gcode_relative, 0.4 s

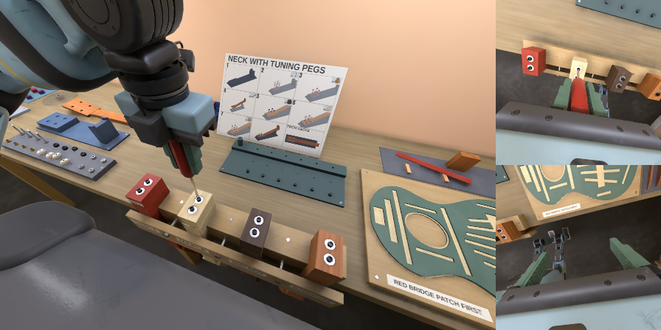R 291 -365 302, 0 0 -100, 0 -100 0, 110. L 347 195 223, 0 1 -100, -1 -100 -1, 26. Base. Head 20 48. Camera 189 27 448, 63 23 -74, 34 -94 0

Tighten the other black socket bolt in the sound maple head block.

T2 G91 G1 X-3.4 Y0.9 Z-0.3 A-0.1 B-0.1 C24.8 S0.2
